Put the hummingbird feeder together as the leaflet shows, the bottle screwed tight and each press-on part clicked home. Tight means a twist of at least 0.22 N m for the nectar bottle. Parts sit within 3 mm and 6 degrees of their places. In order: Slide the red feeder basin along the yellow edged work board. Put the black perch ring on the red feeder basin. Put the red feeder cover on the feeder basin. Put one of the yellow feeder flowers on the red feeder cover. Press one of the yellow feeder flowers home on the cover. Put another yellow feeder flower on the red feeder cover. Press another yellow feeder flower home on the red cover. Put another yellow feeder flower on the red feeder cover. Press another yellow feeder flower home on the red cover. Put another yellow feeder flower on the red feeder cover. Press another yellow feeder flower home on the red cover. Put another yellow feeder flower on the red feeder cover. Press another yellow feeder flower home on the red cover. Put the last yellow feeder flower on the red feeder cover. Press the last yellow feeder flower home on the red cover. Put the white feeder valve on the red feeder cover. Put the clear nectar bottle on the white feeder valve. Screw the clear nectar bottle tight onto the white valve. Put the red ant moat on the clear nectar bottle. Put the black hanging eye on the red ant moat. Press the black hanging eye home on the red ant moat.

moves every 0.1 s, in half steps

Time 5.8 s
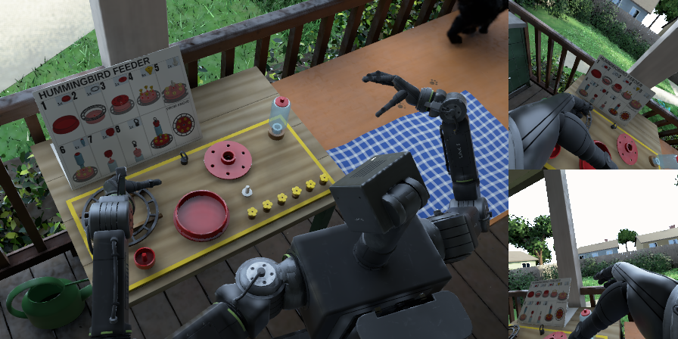C554 R593740487412545486465457583081t513490603i518589604m503590605r489590602l476588586e664785427 L454733408555546570582457463081t513510603i518411604m503411605r489410602l476412586e466729298

R503500498 L503500498
R503496498 L503494498
R503482498e496480505 L503480498e495482506
R503464498e496462505 L503462498e495464506
R503444498e498444507 L504442499e493448508
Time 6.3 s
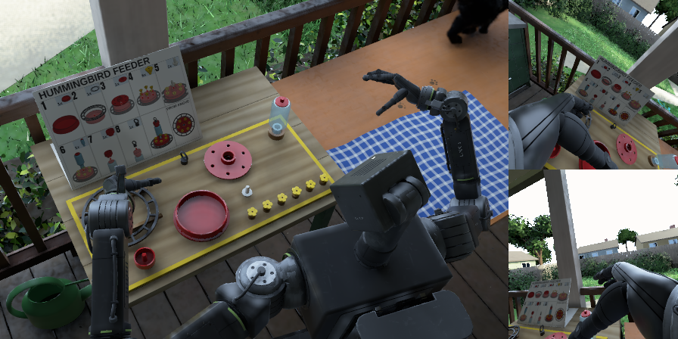C554 R593738487412545486465457583081t513490603i518589604m503590605r489590602l476588586e664783427 L454731408555546570582456463081t513510603i518411604m503411605r489410602l476412586e465727298

R503434498e497436510 L504432499e493442508
R503432498e497436510 L504432499e491440509
R504438499e496438508 L502438499e495440506
R504444499e495442504 L502444499e496442505
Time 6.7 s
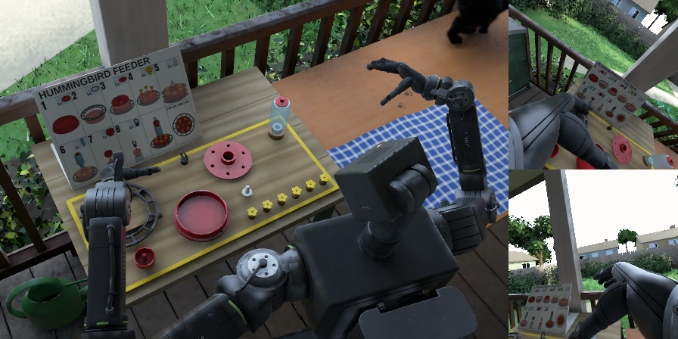C554 R593728487412545486465457583081t513490603i518589604m503590605r489590602l476588586e664774428 L454721408555546570582457463081t513510603i518411604m503411605r489410602l476412586e465718298

R504456499e495448496 L503454498e498444501
L503470498e498460501
hold
hold
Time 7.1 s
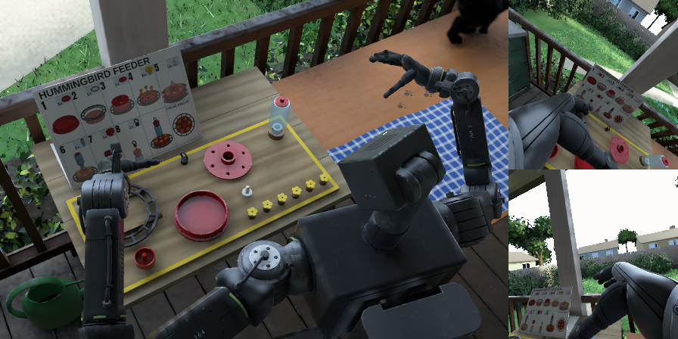C554 R593722487412545486465457583081t513490603i518589604m503590605r489590602l476588586e664768427 L454715408555546570582457463081t513510603i518411604m503411605r489410602l476412586e466711297

hold
hold
hold
B500501501
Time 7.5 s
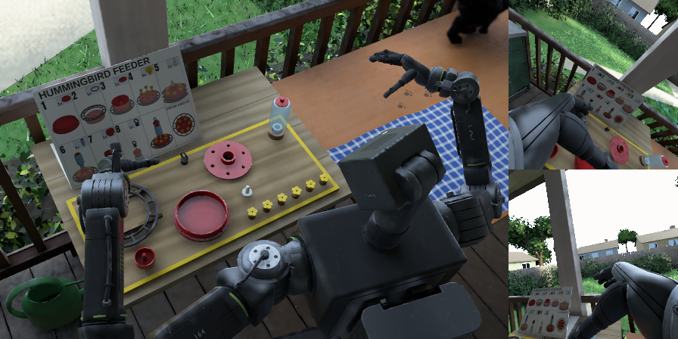C554 R593722488412545486465457583081t513490603i518589604m503590605r489590602l476588586e664767427 L454715408555546570582457463081t513510603i518411604m503411605r489410602l476412586e466710298

B500508505
B499520513
B498534521
B498545529
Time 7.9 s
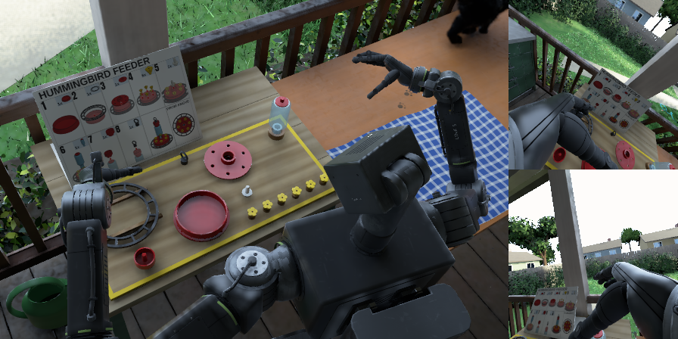C554 R579723485412545482462457582081t513490603i518589604m503590605r489590602l476588586e654767428 L443715399552546572584457467081t513510603i518411604m503411605r489410602l476412586e460711291

B497553535
B496558538
B496560539
B497557537
